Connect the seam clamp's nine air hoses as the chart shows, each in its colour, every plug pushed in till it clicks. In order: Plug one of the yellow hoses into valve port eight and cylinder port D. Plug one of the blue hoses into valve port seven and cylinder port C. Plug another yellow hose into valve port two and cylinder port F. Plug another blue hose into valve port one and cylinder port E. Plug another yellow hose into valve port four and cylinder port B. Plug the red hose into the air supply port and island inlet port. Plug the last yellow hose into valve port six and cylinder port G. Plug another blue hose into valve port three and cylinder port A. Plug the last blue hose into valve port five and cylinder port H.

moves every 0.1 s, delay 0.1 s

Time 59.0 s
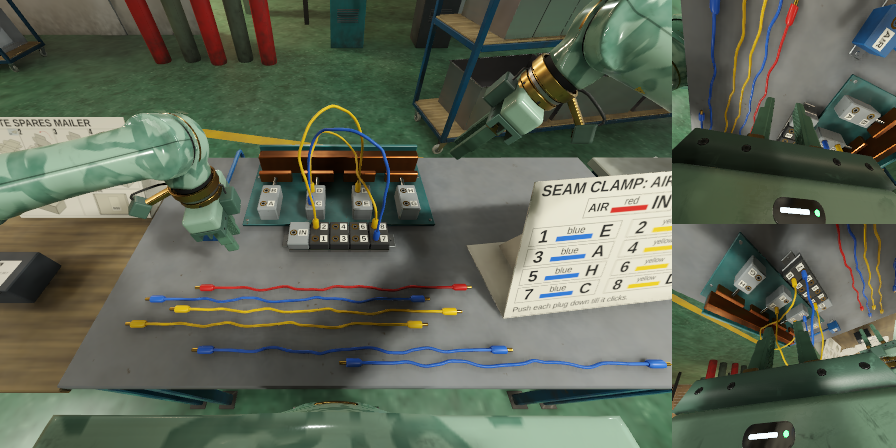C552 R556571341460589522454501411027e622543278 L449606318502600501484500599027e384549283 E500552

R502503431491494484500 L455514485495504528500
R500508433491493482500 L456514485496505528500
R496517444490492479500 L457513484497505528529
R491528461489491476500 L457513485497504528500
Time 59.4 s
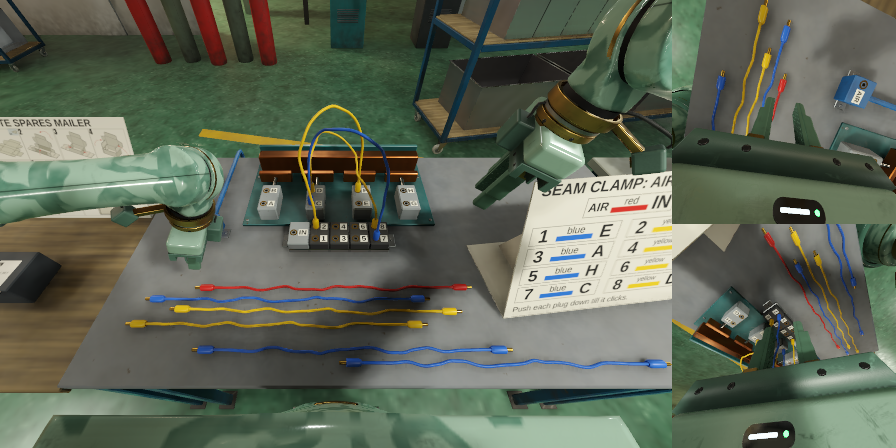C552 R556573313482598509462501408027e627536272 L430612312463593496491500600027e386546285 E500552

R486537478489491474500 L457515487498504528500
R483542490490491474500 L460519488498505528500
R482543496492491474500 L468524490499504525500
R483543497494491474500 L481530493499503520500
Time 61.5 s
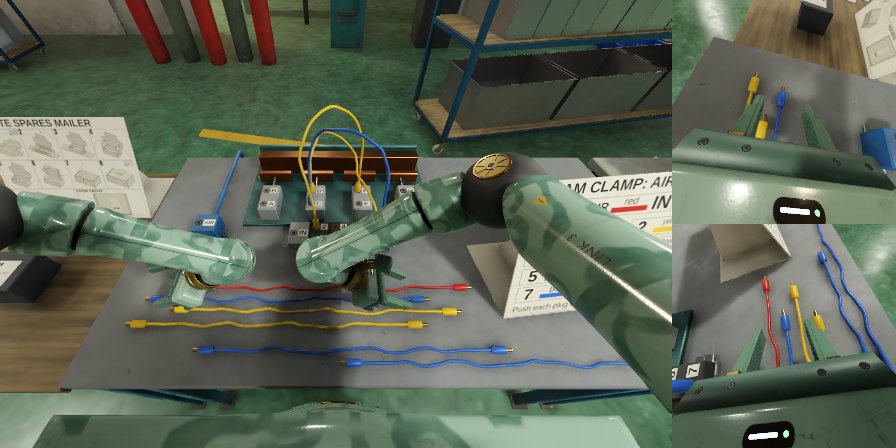C552 R540631305582557499500499400045e552556304 L408631305417556500500501600039e398555293 E500552

R517511501501500500500 L482512499
R516513501 L483514499501501499500
R513514501 L486515499
R509513500 L491514500
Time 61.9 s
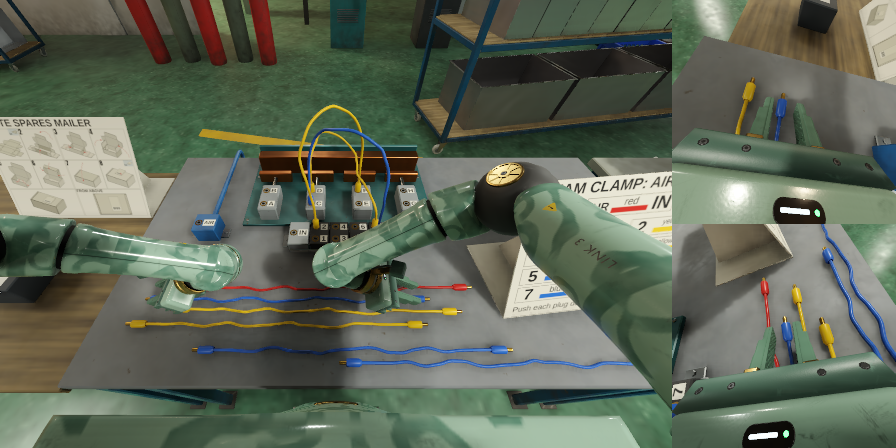C552 R547636305582557500499500400025e558560304 L401637305418557501501501600029e392560287 E500552

R505512499 L496512500
R502508499 L499508500
R500505500 L500505499
L500502500
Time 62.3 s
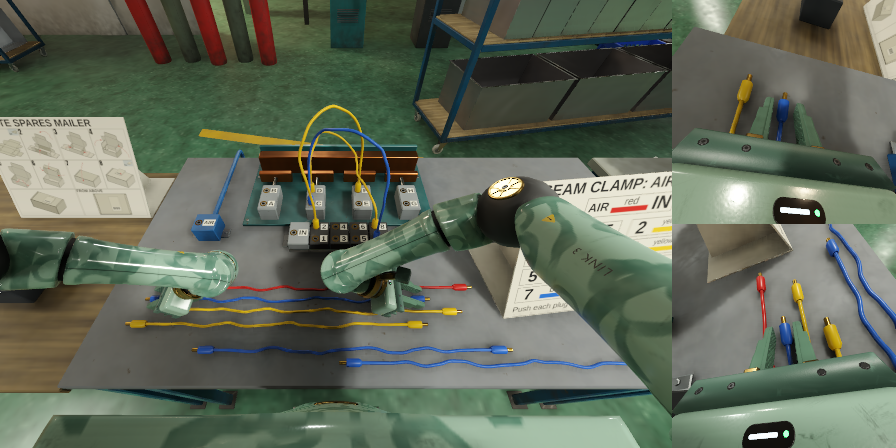C552 R550641305582557500499500400025e560564302 L399642305418557501502500600029e391563285 E500552

Re504504499
hold
hold
R500501500501500501475 L500501500500500500471
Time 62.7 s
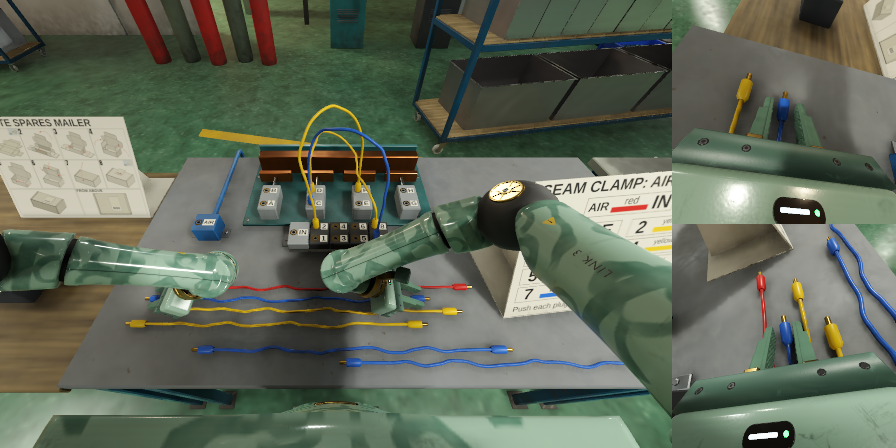C552 R549641305582557500500500400025e560565302 L398642305418557501502500600029e391563285 E500552

hold
hold
hold
R500499501 L500499501
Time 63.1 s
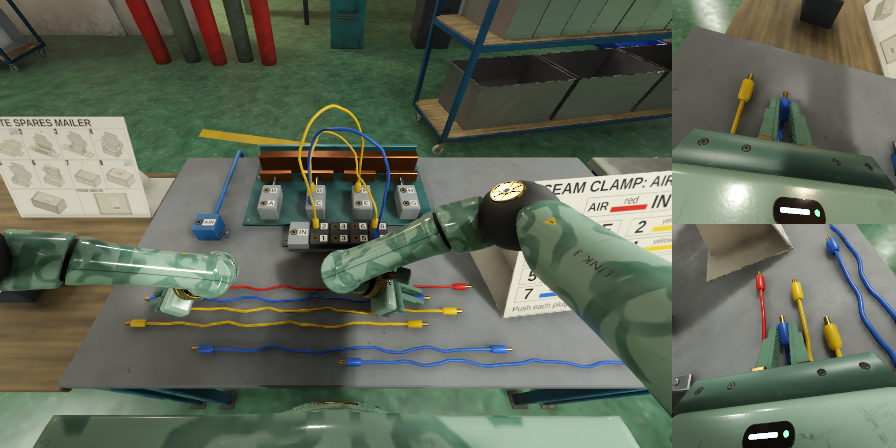C552 R549641305582557500500500400014e561565303 L398642305418557501502501600014e392563285 E500552

R499493501 L501492501
R498482500 L502481501
R496465499 L504463499500500499500
R495452499500500502500 L507449499500499498500
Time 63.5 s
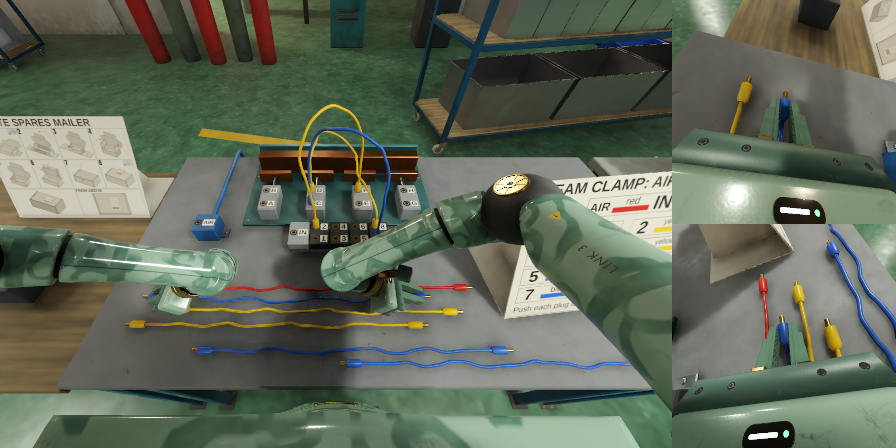C552 R549639305582557500500501400014e561561303 L399640305418557501502500600014e391561285 E500552

R496449504500502510500 L517445503500497492500
R497453508499503518500e541463502 L528448506500494484500
R498464512500504523500e554480495 L536459509500492478500
R499475513501505526500e558497488 L540471511501491474500
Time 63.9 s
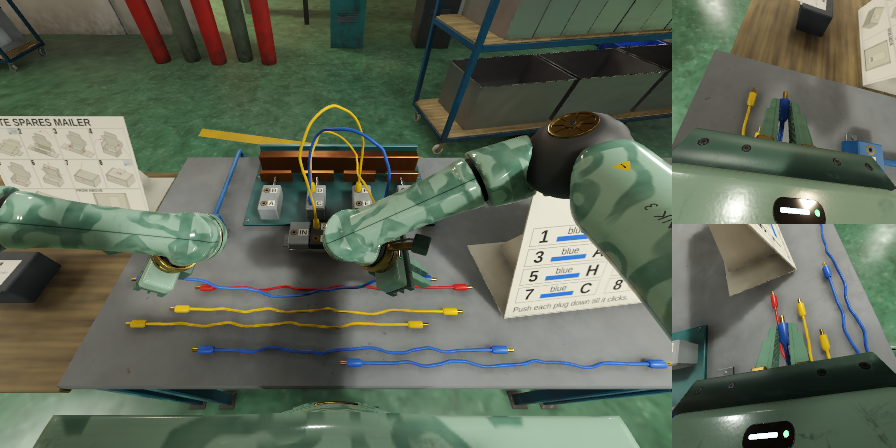C552 R547618307572569499498501400014e570543306 L406617306427568499498499600014e386544285 E500552

R499482514501505527500e558507483 L540480513503490472500
R499484515502504527500e554513479 L541484514504490472500
R499486515503504527500 L541486514505491472500
R499487515503504527500 L541485514506491472500
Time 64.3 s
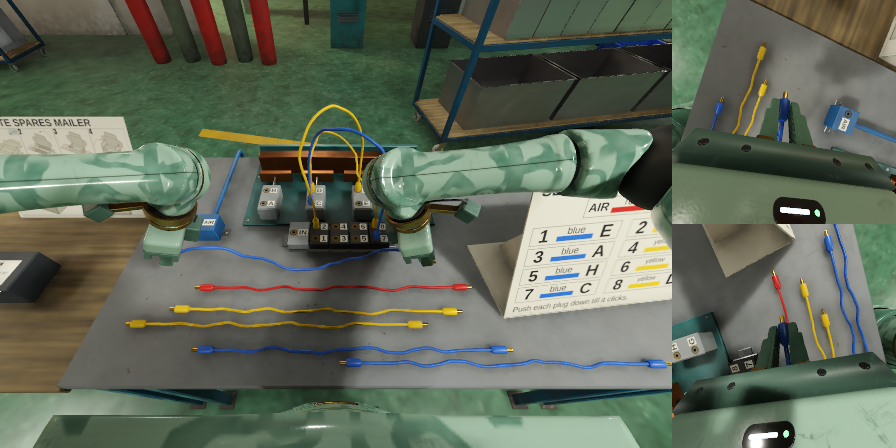C552 R546609313540592496491500400014e594545300 L423607312458591493484500599014e383540283 E500552

R499488514504504527500 L541484514507491472500
R499488514505504528500 L542483515508491472500
R499488515505505528500 L541483516508491472500
R498487516505505527500 L541482517509491473500
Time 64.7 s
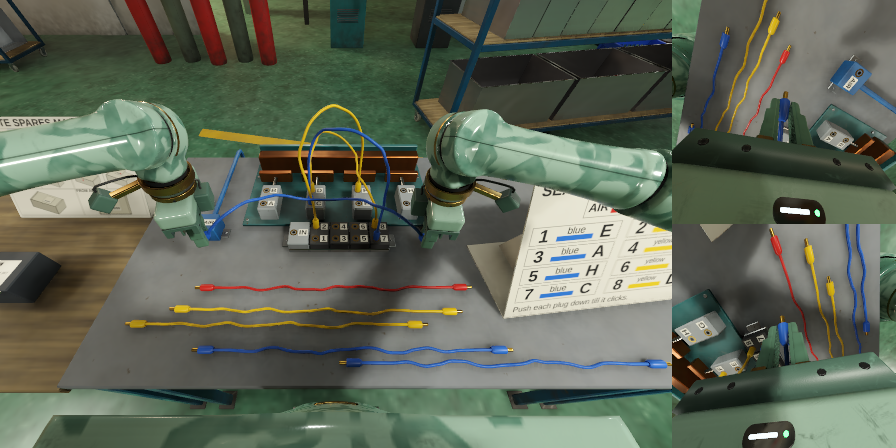C552 R546604319501600500485500401014e610552288 L441600318498600500470500595014e381542280 E500552

R498486516505504526500 L541482517511490473500
R499486515506504526500 L539482517512490474500
R500487513506504523500 L533483515511492478500
R500489510505503519500 L528485512509494482500
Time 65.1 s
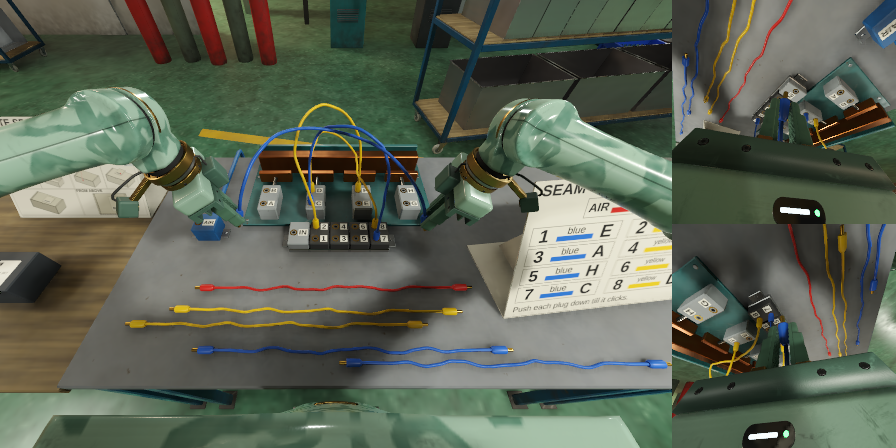C552 R545598326463592509478500402014e621558276 L458593325534593516457500590014e379547277 E500552

R499493507503502513500 L520489508507496487500
R499496505502501508500 L511493505505497491500
R499497502501501504500 L505497502
hold
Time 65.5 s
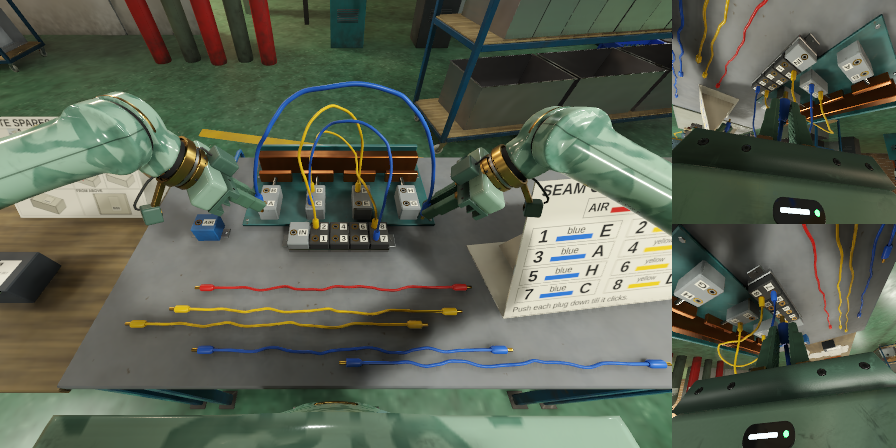C552 R545595329445582515475500403014e624560269 L467588329549582528451500587014e378550275 E500552

hold
hold
hold
R500500499
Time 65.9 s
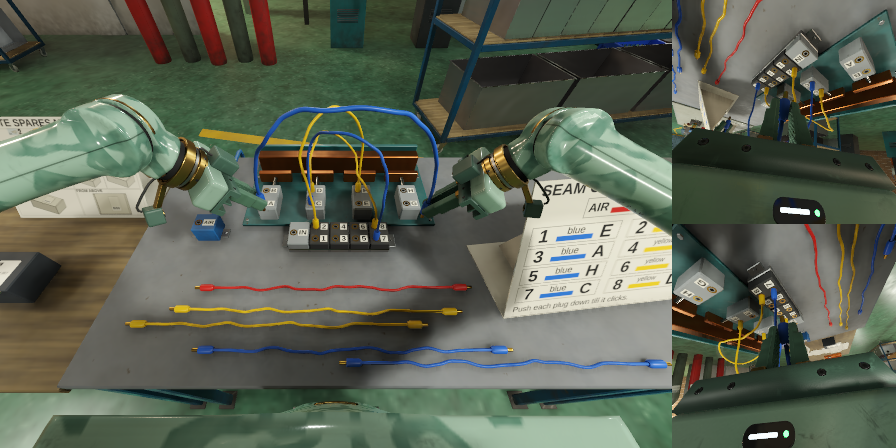C552 R545595329444581515474500403014e624560269 L467588329550582529450500587014e378550275 E500552

L500500500
R500500499
hold
hold
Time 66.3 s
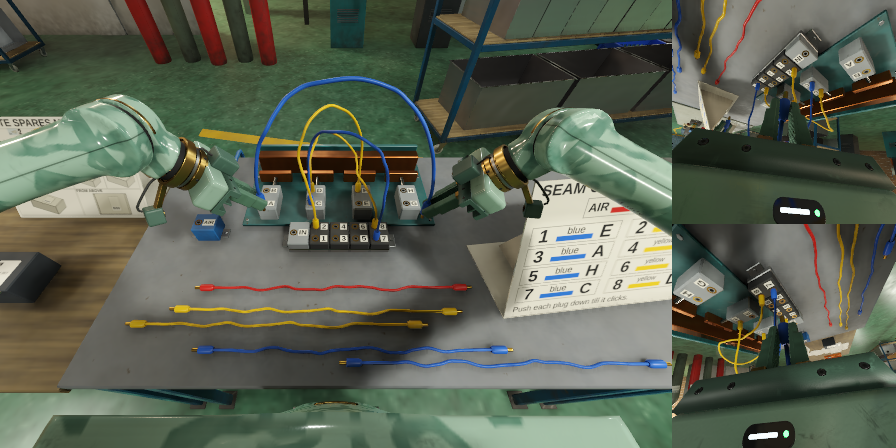C552 R545595329444582515474500403014e624560269 L467588329550582529450500587014e378550275 E500552

hold
R495502510 L508506500
R489504522 L517515500
R483508538 L528527502
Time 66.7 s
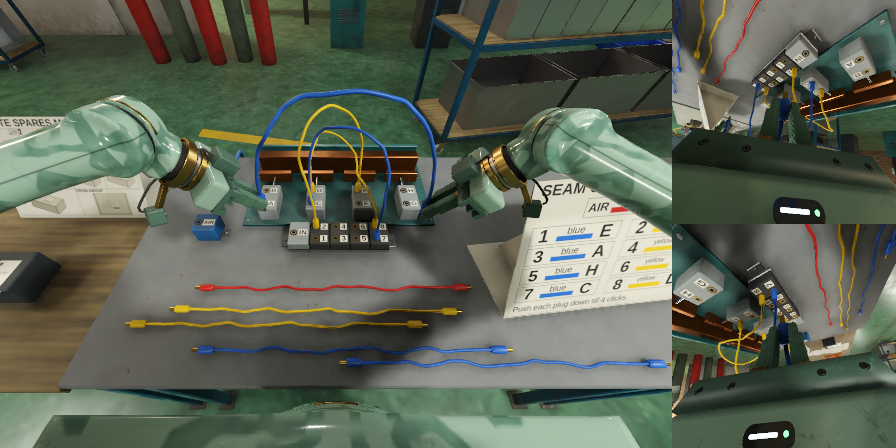C552 R544595331444582515474500403014e623561271 L468589329550582529450500587014e379551276 E500552

R478510549 L536535503
R475511555 L539541505
R474512556 L535543509
R474514554 L522540516
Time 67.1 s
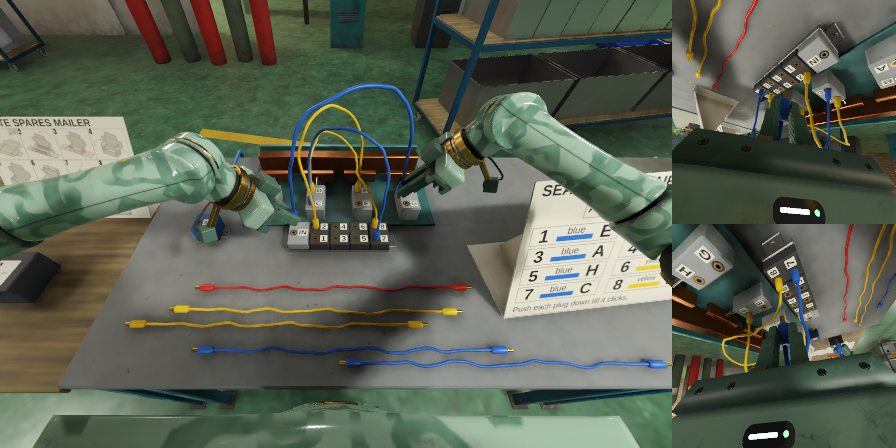C552 R535599350444582514475499403014e608565285 L483604330550582528451500587014e389560284 E500552

R472517549 L510535521
R471524529 L502529521
R473530507 L498523516
R481529493 L498516508
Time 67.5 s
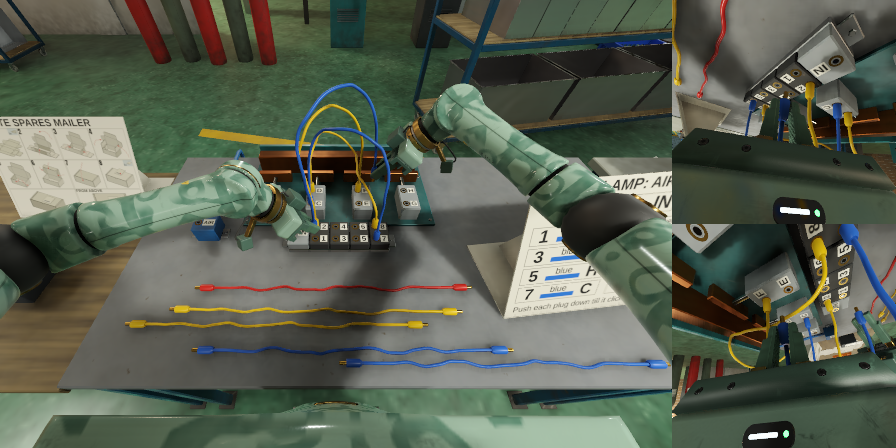C552 R523607369444582514475499403014e587566297 L489619338550582528451500587014e398569287 E500552

R488524488 L499509503
R493518491 L500505500
R497512496
hold
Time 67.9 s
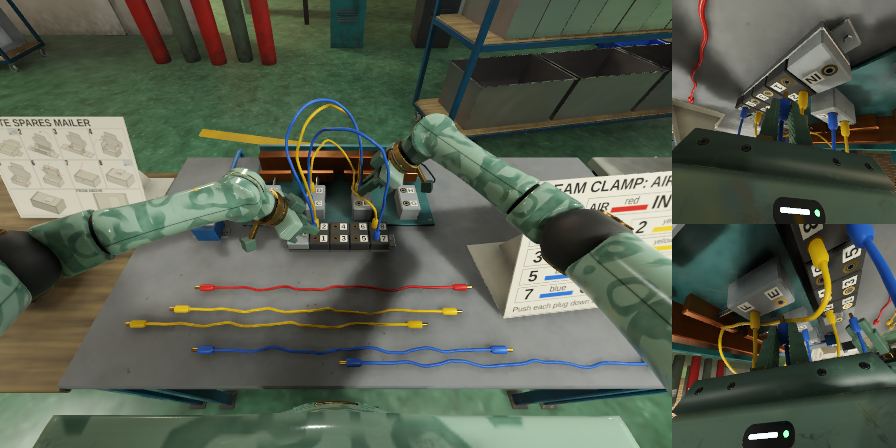C552 R517618367444581516474501403014e584572295 L489625341550582529450500587014e399571287 E500552

R501501499
hold
hold
hold
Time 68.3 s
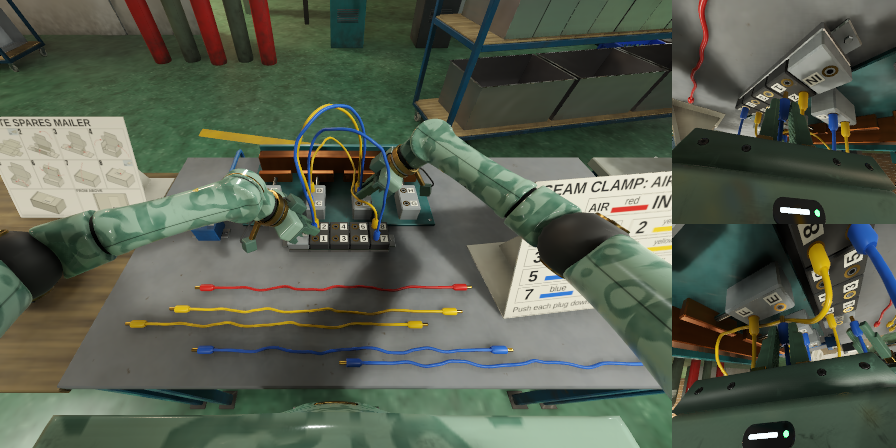C552 R517620366444581515474501403014e584573295 L489625341550582529450500587014e399571287 E500552

hold
R500499500
hold
hold
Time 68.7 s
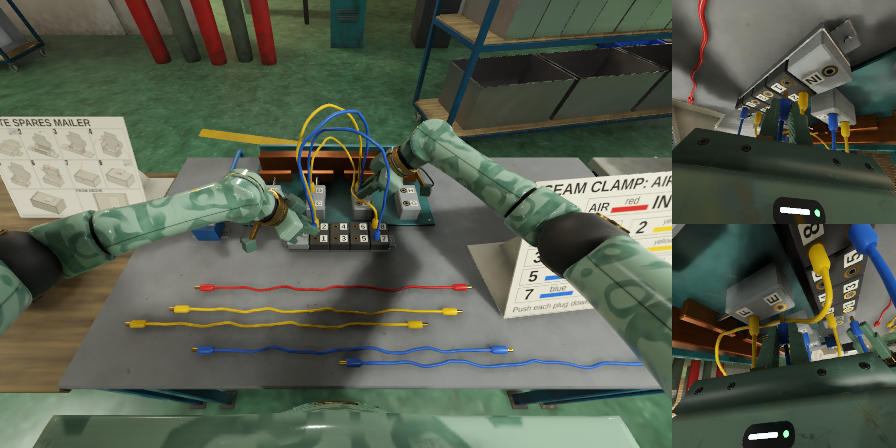C552 R517620366444581515474501403014e584573295 L489625341550582529450500587014e400571287 E500552

hold
hold
hold
hold
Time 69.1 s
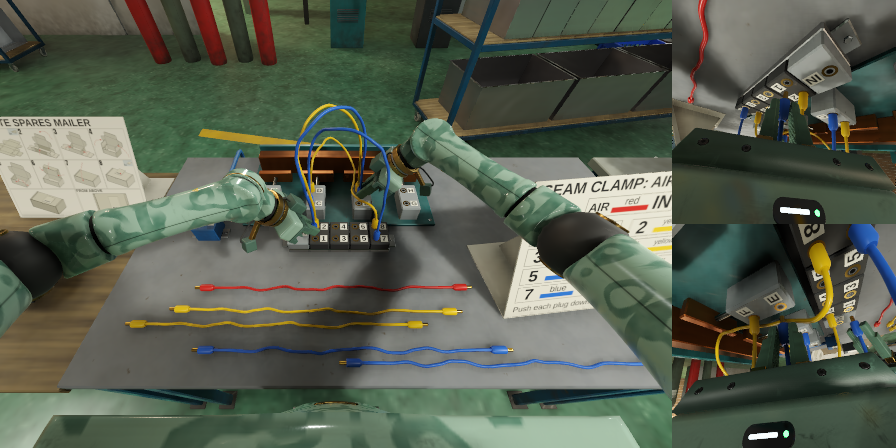C552 R517620366444581515474501403014e583573295 L489625341550582529450500587014e400571287 E500552

L500502499
L500504499
L500505499
L500505499
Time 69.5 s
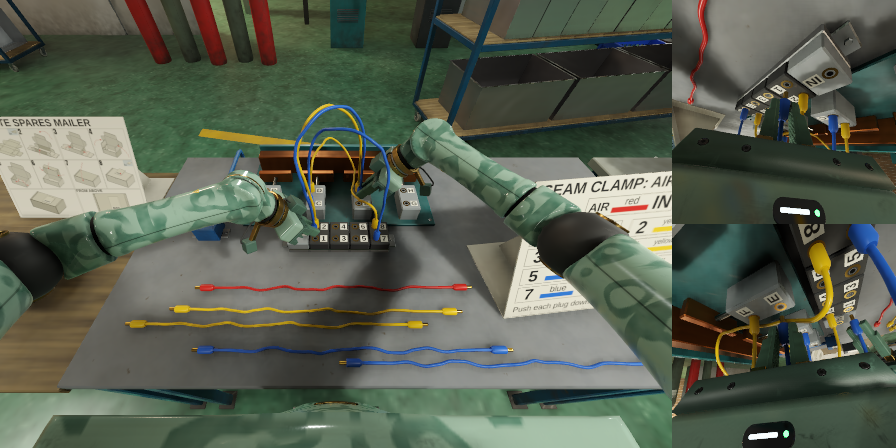C552 R517620366444581515474501403014e583573295 L489626340550582529450500587014e400572287 E500552

L500506499
L500506500
L500505500
L500505499
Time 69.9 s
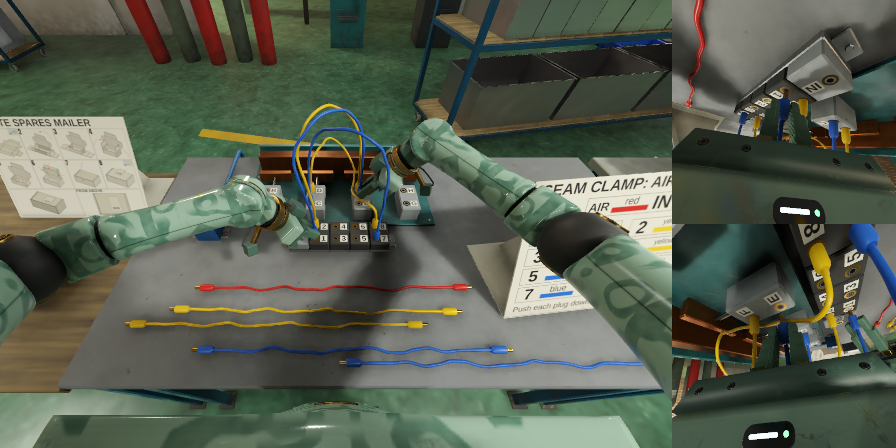C552 R517620366444581515474501403014e583573295 L489628340550582529450500587014e400573286 E500552

L500505499
L499506499
L499507499499500501500
L499508499
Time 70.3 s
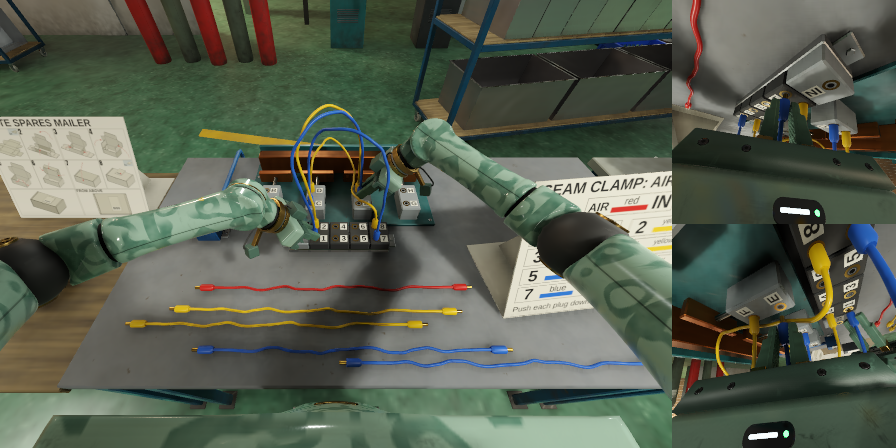C552 R517619367444581515474501403014e583573295 L489630341551581529450500587014e400574286 E500552

L499508499
L499509499
L499511499
L499513499
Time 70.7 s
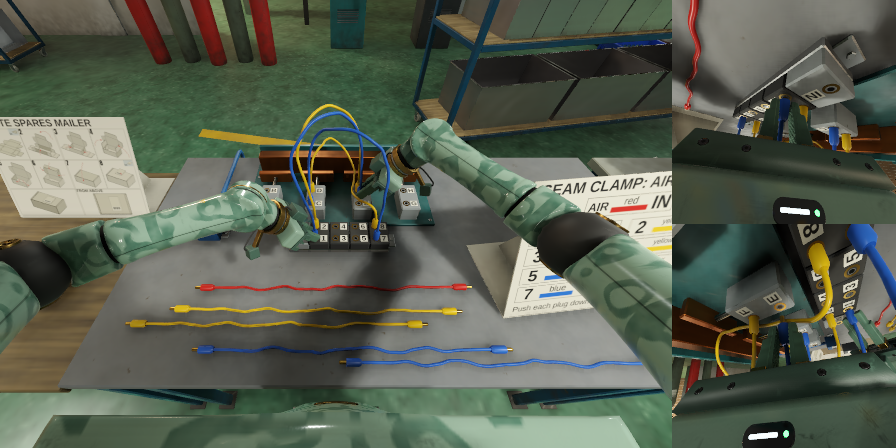C552 R517619367444581516474501403014e583573296 L489631341551581529450500587014e401575286 E500552

L499515499
L500500500500500500500
L499500500499500501500
hold
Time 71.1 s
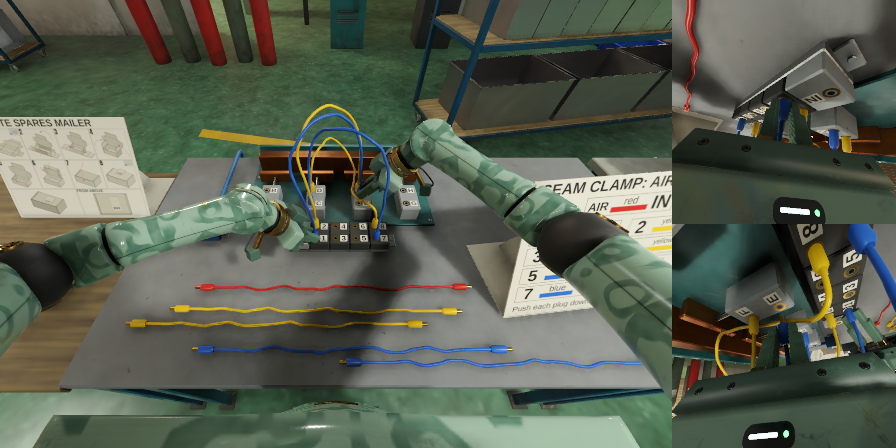C552 R517620367444581515474501403014e583573295 L489632341551581529450500587014e401575285 E500552

hold
hold
hold
hold
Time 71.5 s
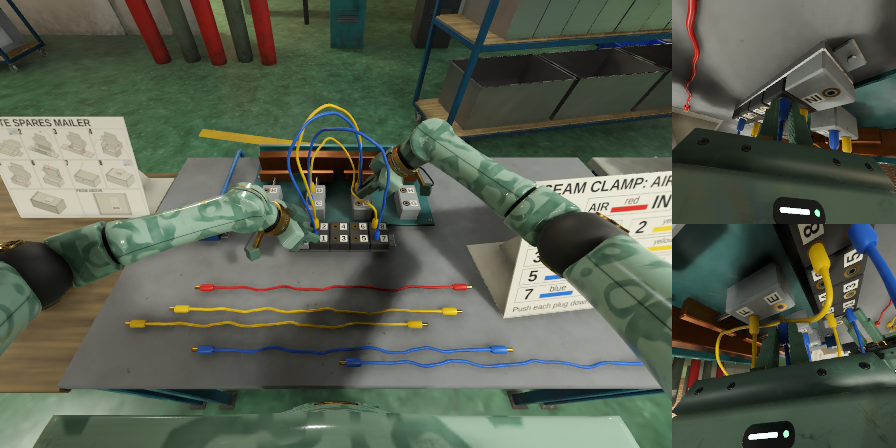C552 R517619367444581515474501403014e583573295 L489632341551581528451501587014e401575286 E500552

R500498499 L499500499500500501500
R499497500
R495497501
R490498502
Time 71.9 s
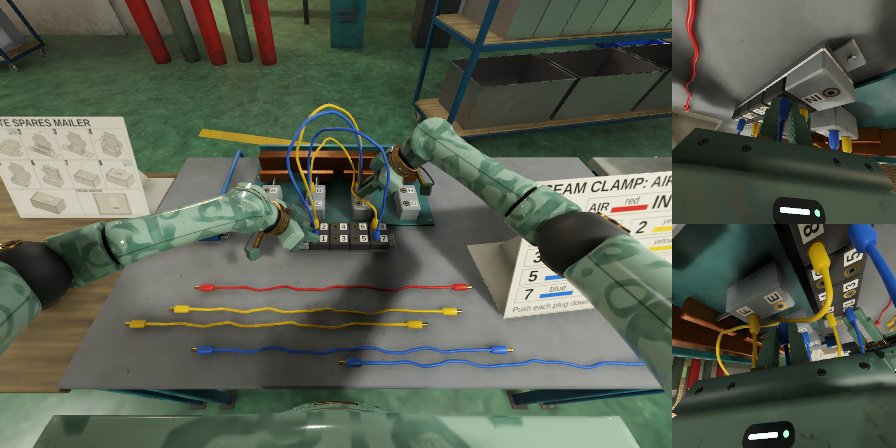C552 R517619367444581515474501403014e583572295 L489632340551581529450500587014e401575285 E500552

R487498502
R486497503
R488498503
R491498502
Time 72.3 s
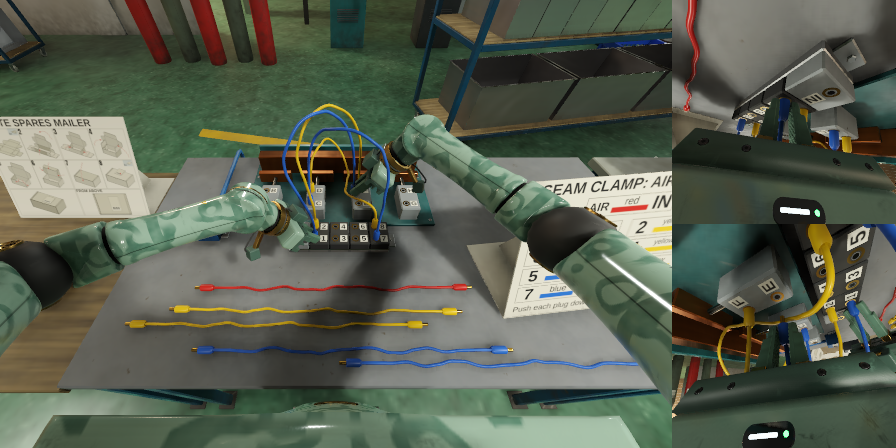C552 R512618368444582515474500403014e579572297 L489632340551581529450500587014e401575285 E500552

R500500500
R507502497
R512503496
R514503496
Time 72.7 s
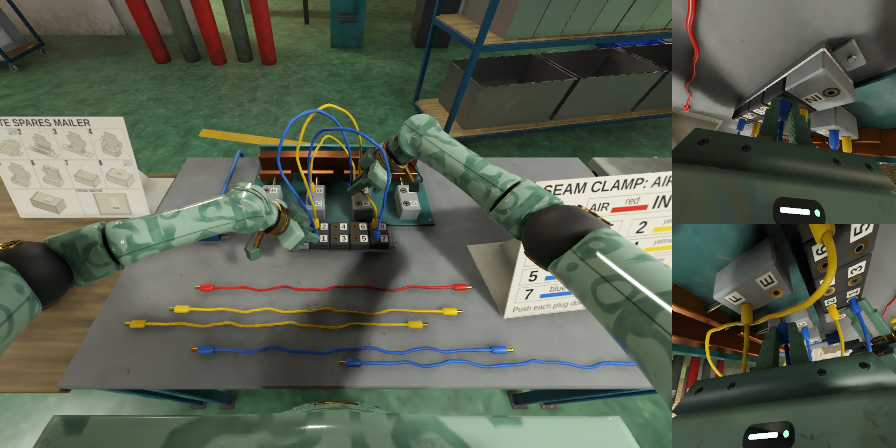C552 R511618368444582515474501403014e579572297 L489632340551581529451500587014e401575285 E500552

R512503496
R509503497
hold
R501500499
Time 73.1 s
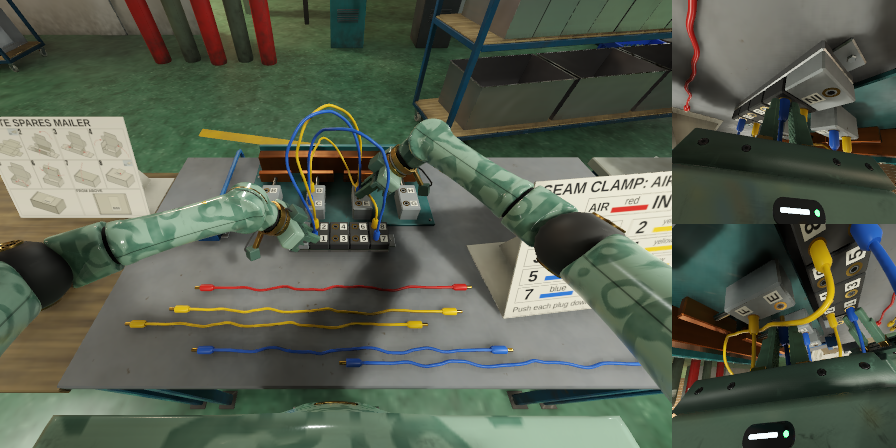C552 R516620367444581516474501403014e583573295 L489632340551581529451500587014e401575285 E500552

hold
hold
R496499500
R491499502
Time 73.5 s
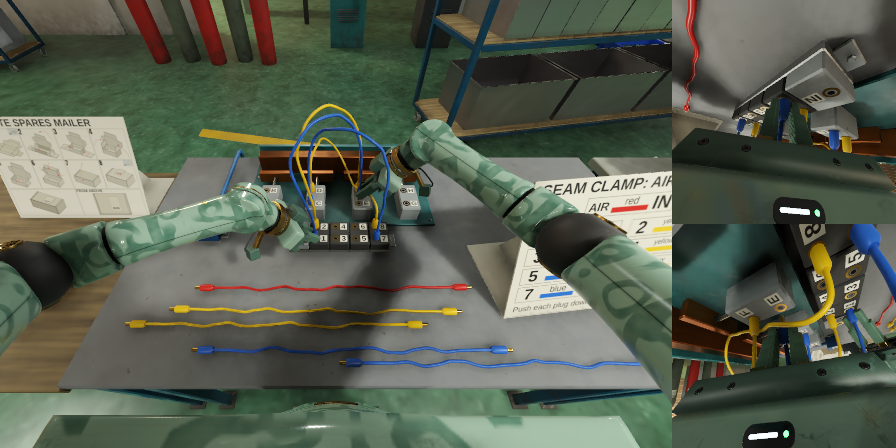C552 R517620367444581515474501403014e583573295 L489632340551581529451500587014e401575285 E500552

R488499503
R487498503
R488498502
R491499502
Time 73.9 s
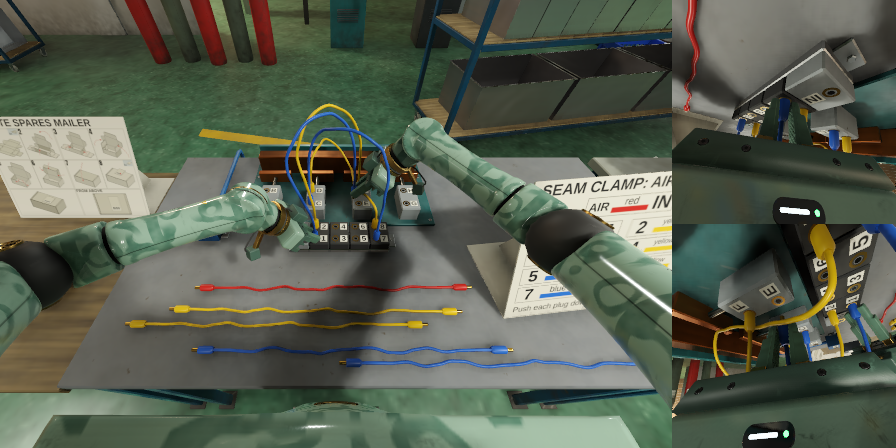C552 R512620368444581515474500403014e579572297 L489632340551581529451500587014e401575285 E500552

R500500503
R509500504
R515501505
R516501505
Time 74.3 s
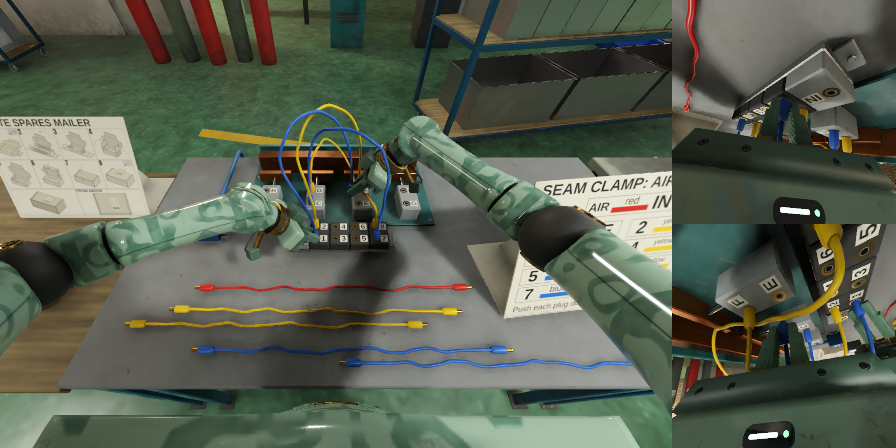C552 R512620369444581515474500403014e577572297 L489632340551581529451500587014e401575285 E500552

R514501505
R511501503
R509500498
R508500492
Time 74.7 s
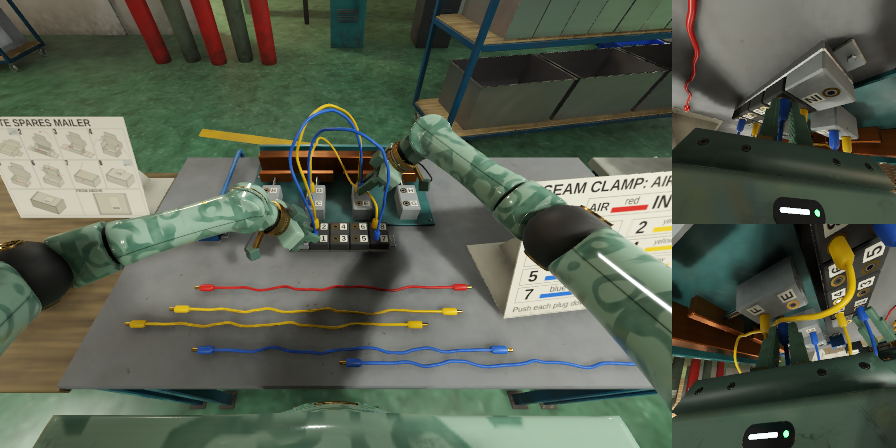C552 R518620371444581515474500403014e578571297 L489632340551581529451500587014e401575285 E500552

R508500488
R508500487
R506499488
R504500490
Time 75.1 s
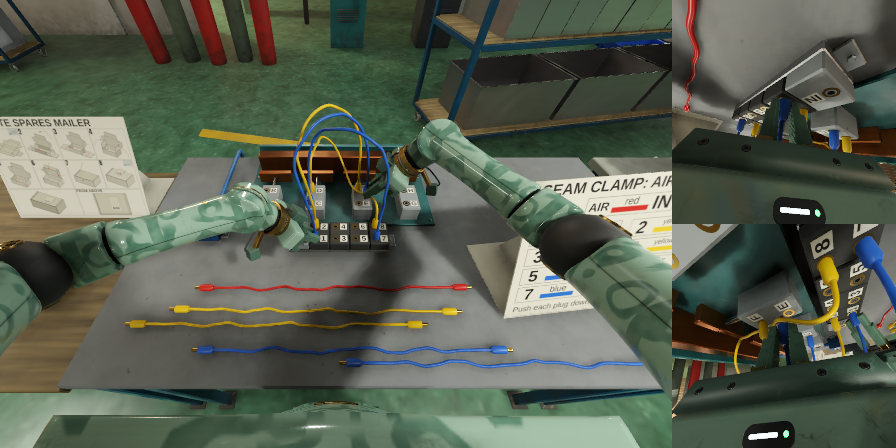C552 R521621367444581516474501403014e585573294 L489632340551581529451500587014e401575285 E500552

R498499492
R492499493
R488500493
R486500493
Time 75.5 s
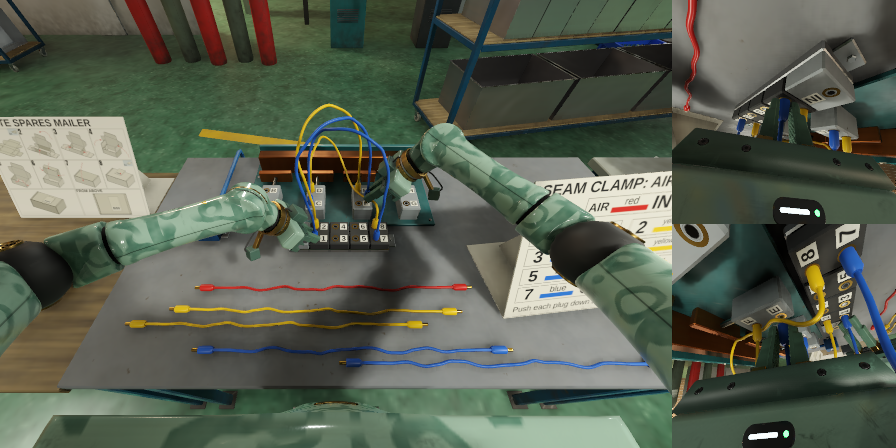C552 R521620364444581516474501403014e588574293 L489632340551581529451500587014e401575285 E500552

R488499494
R491500496
R496501502
R500502509
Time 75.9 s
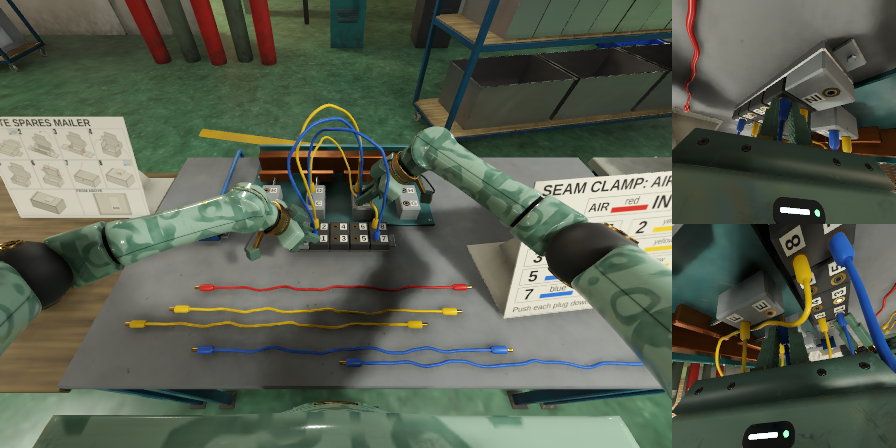C552 R516621362444582515474501403014e586575293 L489632340551581529451500587014e401575285 E500552

R503502512
R503502510
hold
R501499502
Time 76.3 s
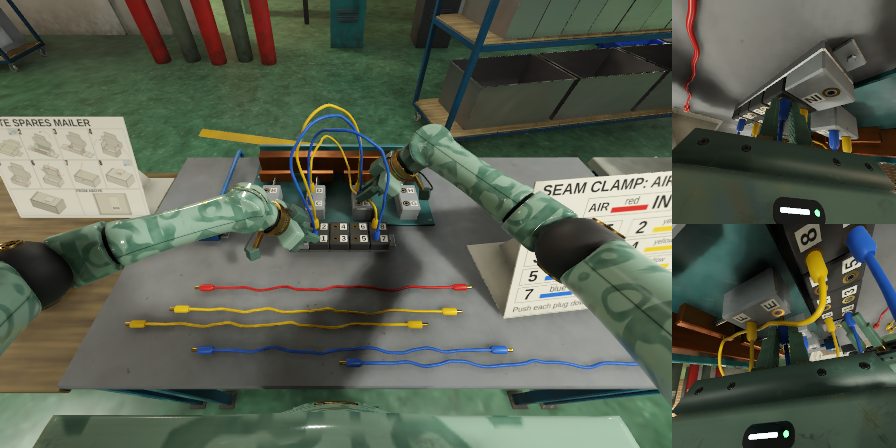C552 R517622366444581515474500403014e583574294 L489632340551581529451500587014e401575285 E500552

hold
hold
hold
R499501499
R499504500
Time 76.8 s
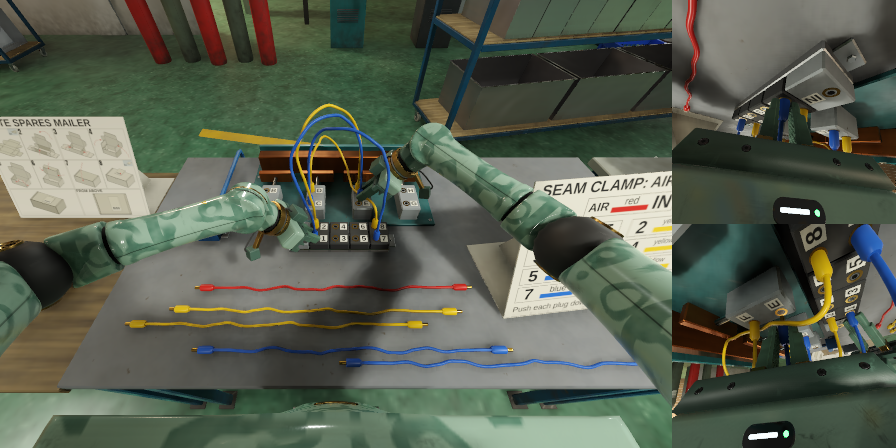C552 R517622366444581515474501403014e583574295 L489632340551581529451500587014e401575285 E500552

R499505500
R499504500
R499504500
R499505500
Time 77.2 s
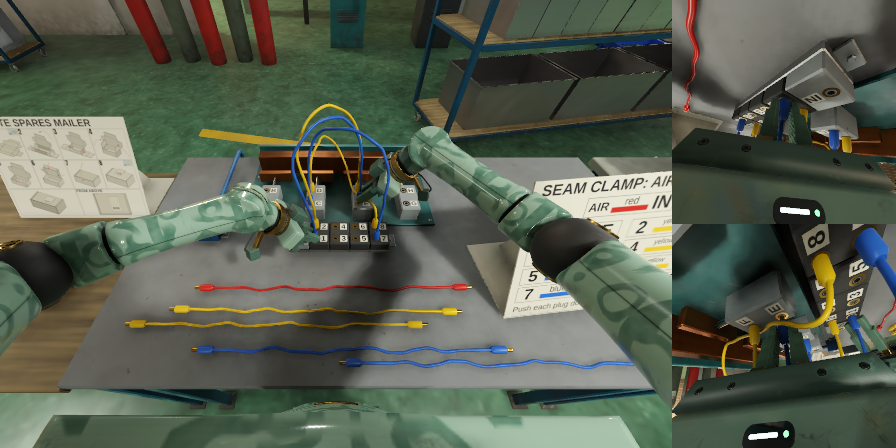C552 R517624367444581515474500403014e582575294 L489632340551581529451500587014e401575285 E500552

R500506500
R500507500
R500508500
R500510500
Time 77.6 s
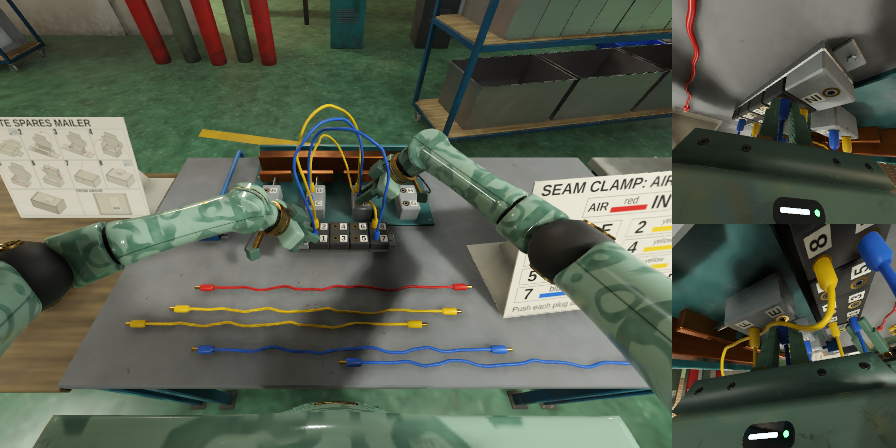C552 R517625367444581515474500403014e581576295 L489632341550581529450500587014e401575286 E500552

R500509500
R500511500
R500513500
R500515500
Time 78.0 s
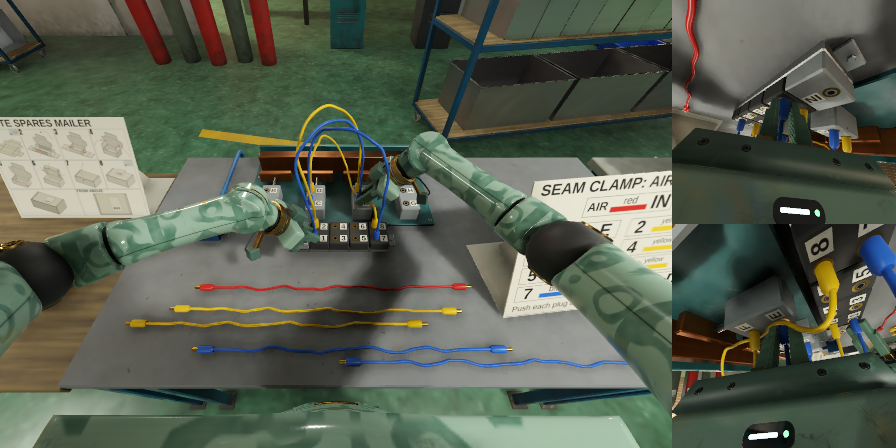C552 R517626367443581516474501403014e581576295 L489632341550581529450500587014e401575286 E500552

R500501501500500500500 L500500501500500500500
R500498500500500499500
hold
R499499500
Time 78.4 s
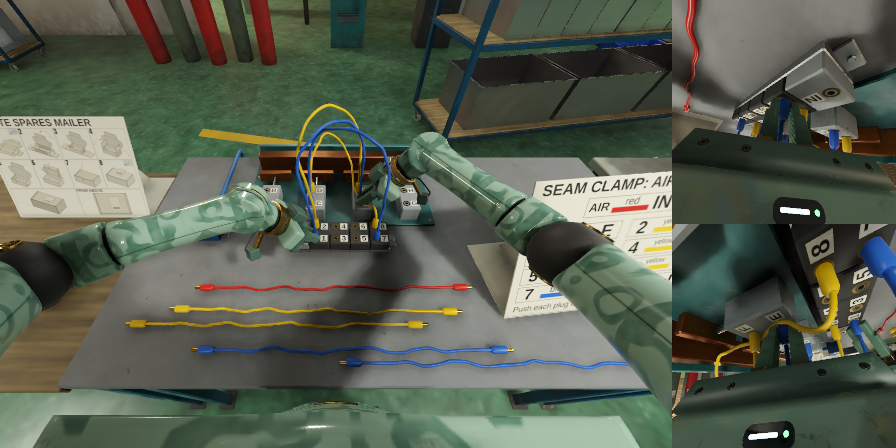C552 R517626366444581516474501403014e581576294 L489632340551581529451500587014e401575285 E500552

hold
hold
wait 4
R499499500500500500513
hold
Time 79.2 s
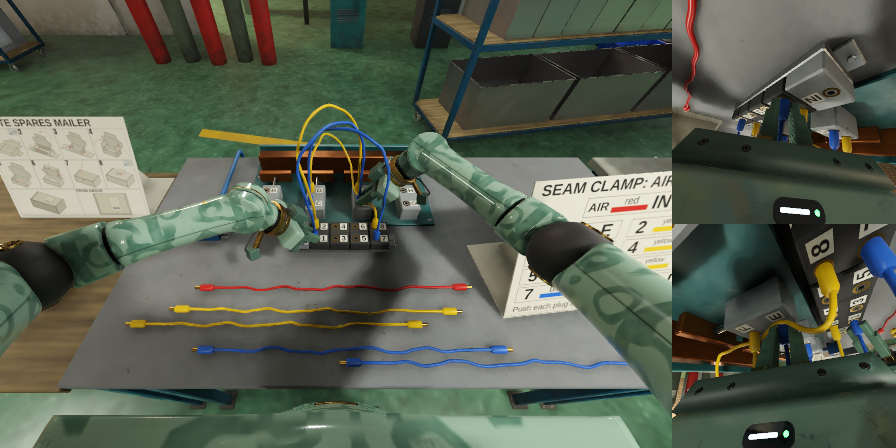C552 R517627367444581516474501403014e581576294 L489632341551581529450500587014e401575286 E500552

hold
hold
hold
hold
R501499500
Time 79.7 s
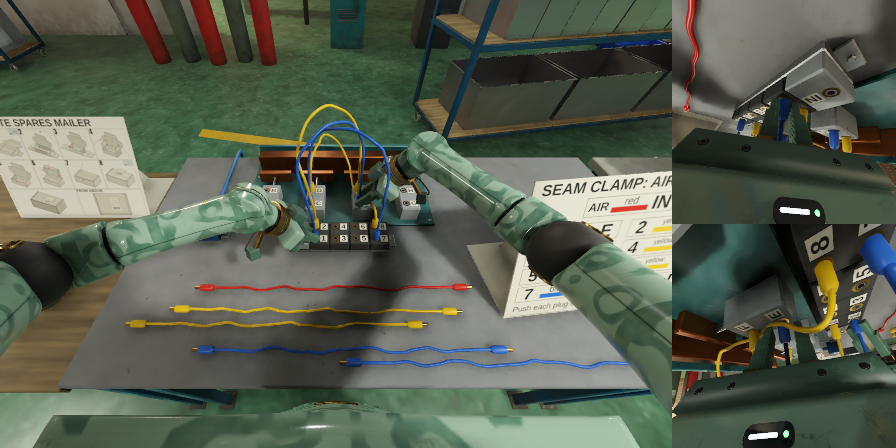C552 R517626367444581516474501403027e581576294 L489632341551581529450500587014e401575286 E500552

R500498500
R500497500
R500497500
hold
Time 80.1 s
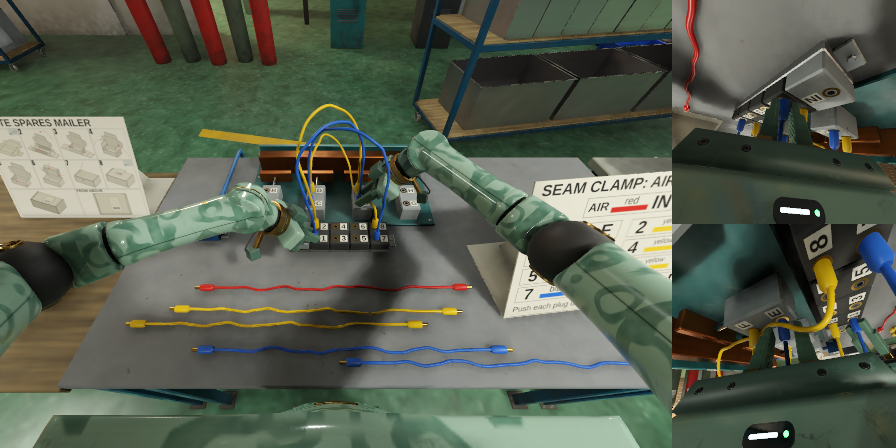C552 R517625367444581516474501403027e581576294 L489632341551581529450500587014e401575286 E500552

hold
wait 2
R500500500499500500490
R500500500499500500490
R499499500500500500490
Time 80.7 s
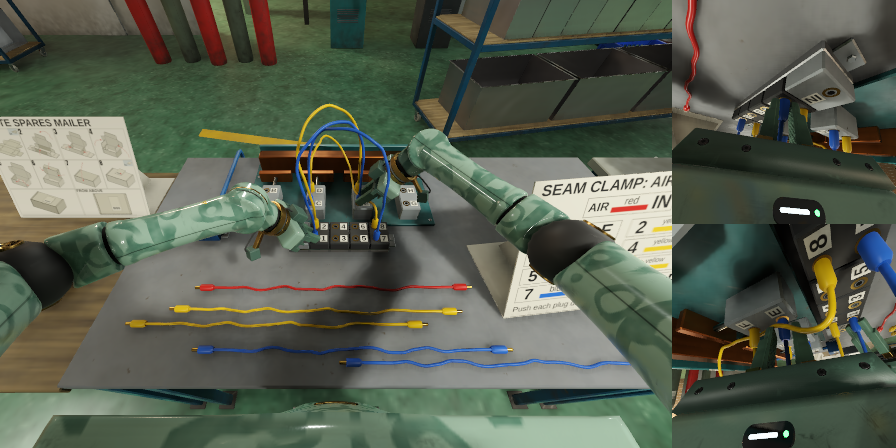C552 R517625367444581515474500403018e581576294 L489632341551581529450500587014e401575286 E500552

R499499499500500500491
R499500499500500500492
R499500499500500500493
R499500499500500500493
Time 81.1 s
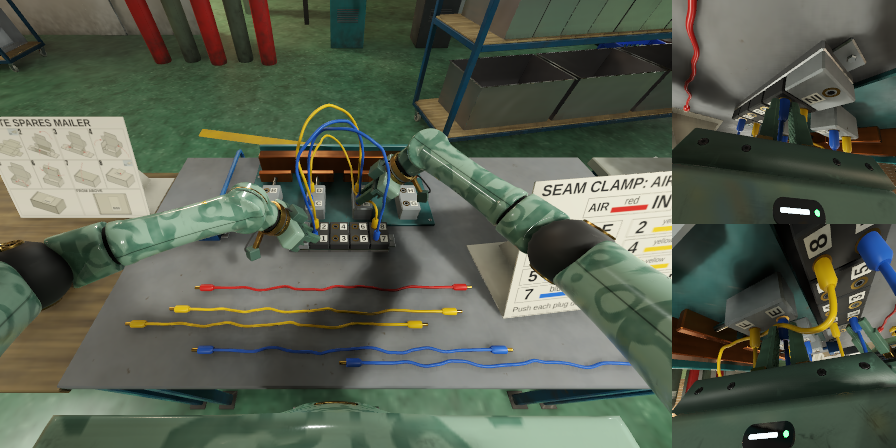C552 R517625367444582515474501403014e581575294 L489632341551581529450500587014e401575286 E500552

hold
hold
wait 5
R500503499
R500505499
